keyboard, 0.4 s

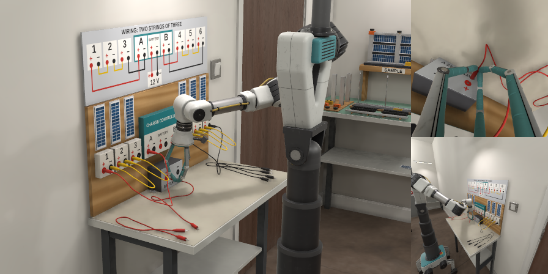R -101 775 2139, -11 99 6, -48 0 -88, 4, tips 0 -12 199, 3 3 198, -7 6 198. Base. Camera 1631, 0 27 96, 100 0 0

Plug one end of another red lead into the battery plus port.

> a7 f2 w3 i1 j1 x4
